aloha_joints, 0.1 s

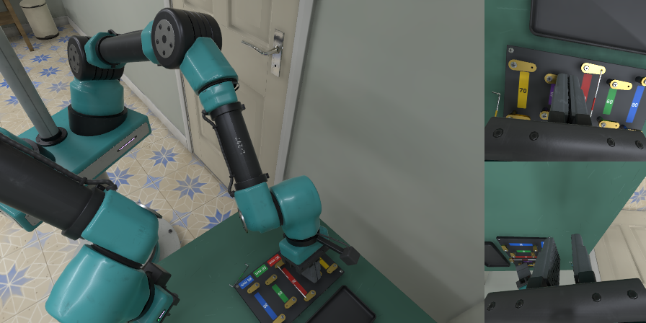R joints -2 38 102 -1 39 98, 619 -225 120, 3 33 -94, -100 9 0, 19. L joints -17 67 71 -36 25 21, 831 -8 37, 39 -18 -90, -39 -92 1, 1. Camera 827 -322 657, -33 62 -71, 87 49 1
[-0.296, 1.178, 1.247, -0.633, 0.440, 0.372, 0.01, -0.036, 0.658, 1.778, -0.025, 0.675, 1.709, 0.20]

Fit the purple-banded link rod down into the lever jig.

[-0.297, 1.178, 1.246, -0.631, 0.443, 0.371, 0.00, -0.036, 0.658, 1.777, -0.025, 0.675, 1.709, 0.20]
